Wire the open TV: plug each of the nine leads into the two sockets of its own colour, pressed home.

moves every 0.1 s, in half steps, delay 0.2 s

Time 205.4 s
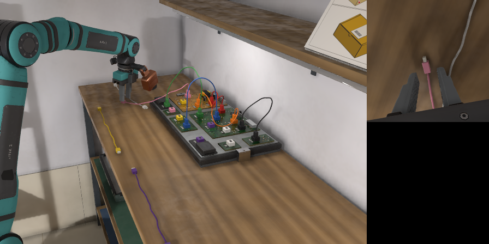C525 R437653636489599507553500585030

R498508498500500500470
hold
hold
hold
hold
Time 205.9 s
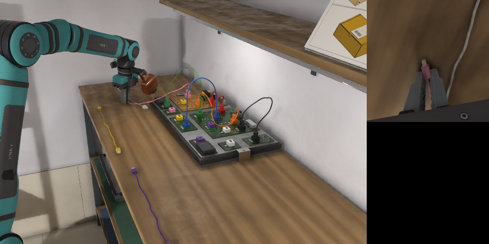C525 R437656636490599507554500584009

hold
R498470496504496498500
R494442496510490497500
R481410489518474497500
R469392484524456495500
R459388480528440493500
R457388480532430492500
R465390478535424490500
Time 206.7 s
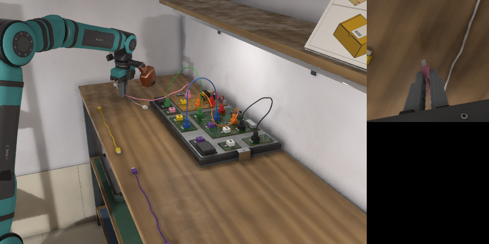C525 R433641635490598516536489593009

R481394479535422488500
R513404477535422484500
R543416476537422482500
R567432473537422478500
R584444472537424476500
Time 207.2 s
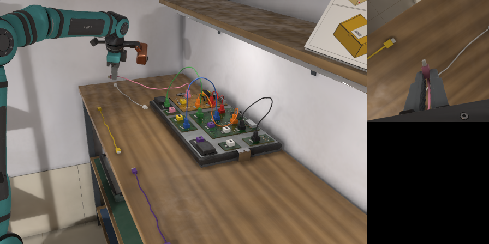C525 R430623632487594530489469594009

R590456471536424472500
R594464471536426470500
R594472469536426466500
R596478467536428464500
R596486463536428460500
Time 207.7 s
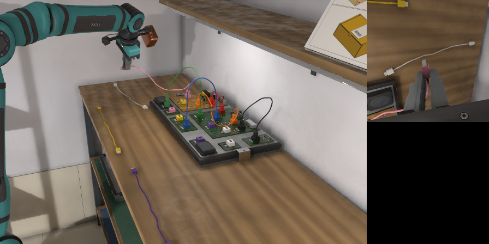C525 R446613627483588544439455566009

R598494461534430458500
R598508455534430456500
R597520449532432456500
R591538445532436458500
R585552440528440459500
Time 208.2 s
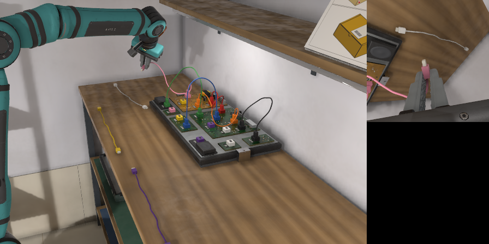C525 R467613618482580557406469513009

R575568438526446463500
R565578439522452467500
R551584445517460473500
R540584454513468479500
R526576467507476486500
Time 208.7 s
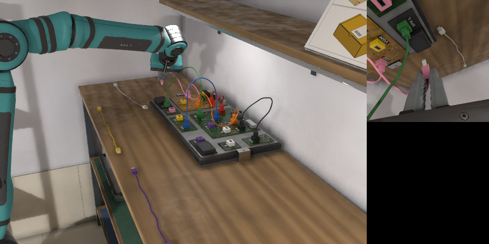C525 R481626607479575563404494474009

R513564479502484494500
R505542490
R500524496
hold
hold
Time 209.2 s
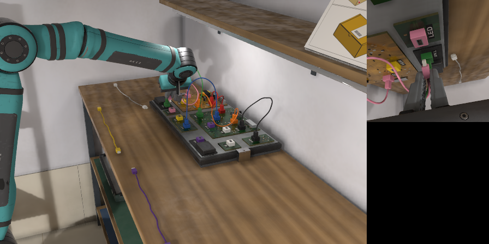C525 R485638603476574563407500464009

hold
hold
hold
hold
R498496500
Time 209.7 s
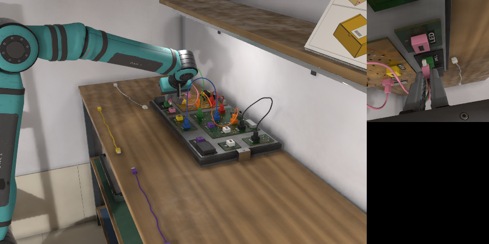C525 R485638603475574563407500464009

R496496502
hold
hold
R498498500
hold
hold
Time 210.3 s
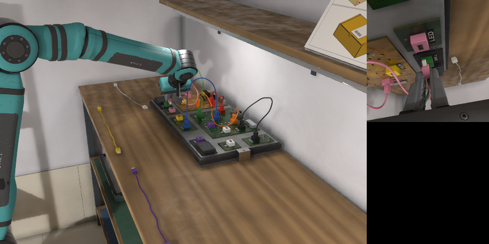C525 R485638603475574563407500464009

R498508496500500500507
R496516496
R496520496
R498518496
R503508488
R505498482
R507492478
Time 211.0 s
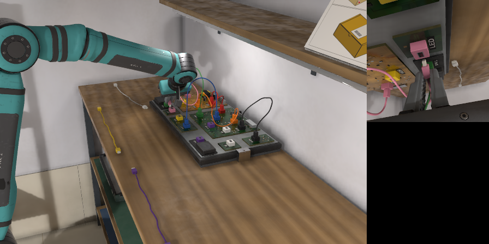C525 R485642602475574563407500464009

R507490478
R507492474498500500507
R507492474
R505486482
R505480486
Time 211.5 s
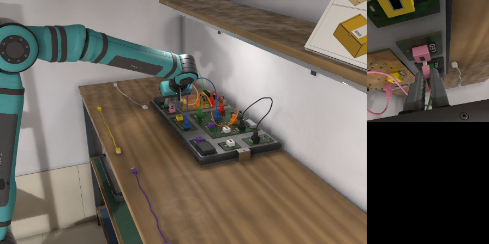C525 R486641599475574563407500464010

R507480482
R509484474
R507494478
R505500486
R500506492
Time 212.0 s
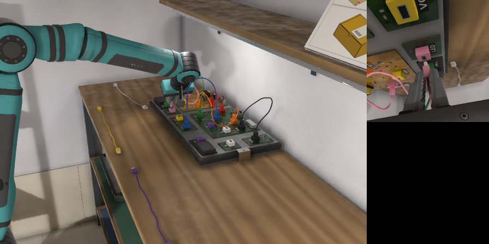C525 R487638595475574562407499464009

R498510498
R498510500
R498508502
R498506500
R498504498
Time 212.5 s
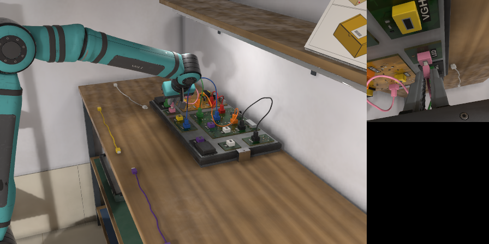C525 R488640594475574563407500464009

hold
R498504498
R498504498
hold
hold
R496506502478500491490
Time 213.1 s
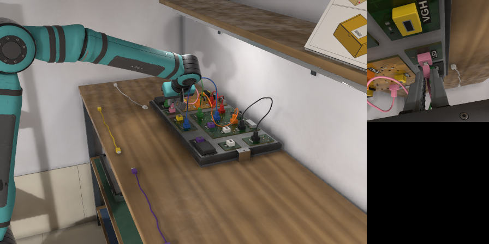C525 R488640594475574563407500464009

R496508504463500484500
R496516506461500484500
R496522504
R498522502500500500500
R500522498518500507500
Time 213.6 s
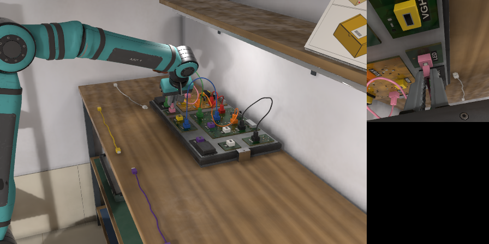C525 R488641595481585549407500464009

R500520496527500511500
R500518494529500514500
R500516494529500512500
R500516496525500511500
R498512498508500504500
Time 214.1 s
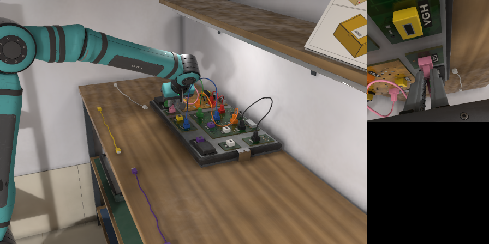C525 R488641594476573563407500464009

R498510500488500497500
R498508500480500493500
hold
R498508500
hold
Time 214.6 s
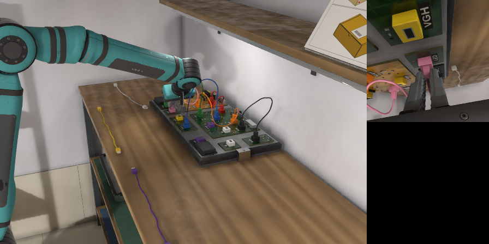C525 R488642594475573563407500463009

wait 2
R498504500496500498521
R498500500
hold
R498486496
R505468482500504496500
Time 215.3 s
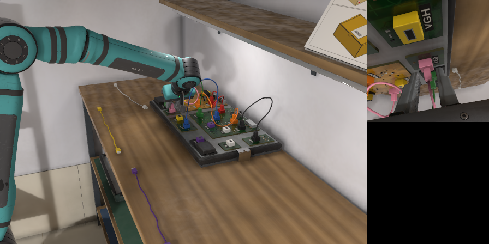C525 R488643594475574562407500463030

R514444467504506492500
R521418449507510488500
R523400439509510486500
R515386435503508482500
R501382442497504480500
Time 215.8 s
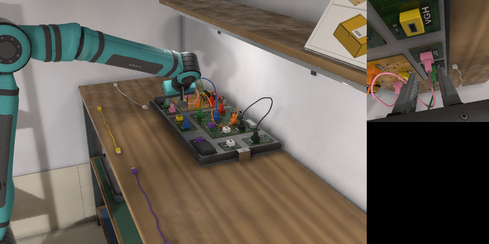C525 R491632588482574565406506467030

R459398478483492479500
R419424520471482480500
R393458561459474480500
R385478586451470479500
R391494598445470475500
